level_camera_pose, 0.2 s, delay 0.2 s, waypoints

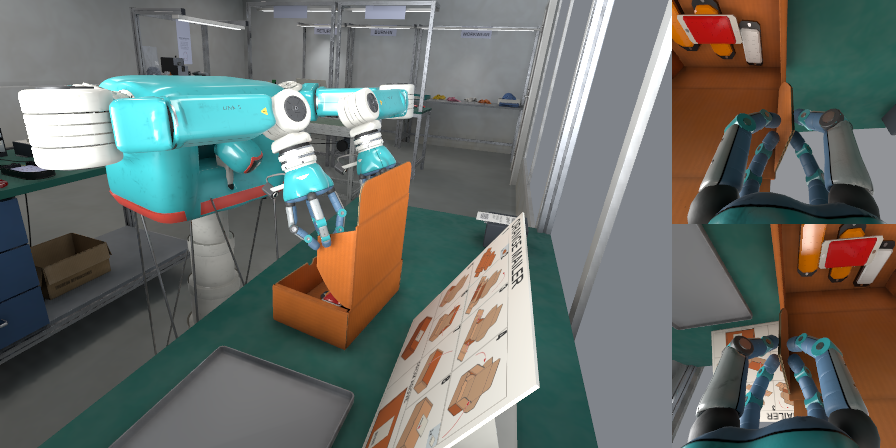R -6 274 613, 36 90 -24, 93 -31 22, 19, tips 0 -17 124, 14 0 123, 0 15 123, -15 0 123. L 126 278 817, 35 91 -22, -19 30 93, 24, tips 0 21 123, 14 0 122, 0 -17 123, -16 0 122. Base. Camera 475, 2 37 93, 100 -5 0
R499569403536590476593469522019t500500500i500500500m500500500r500500500 L532569454535591478481530593024t500500500i500500500m500500500r500500500 B500500500

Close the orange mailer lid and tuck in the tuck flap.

R489556401539592496578470555046t500487499i515500500m500515499r486500500 L532562467520591464518532593047t500509500i515500501m500487501r487500501
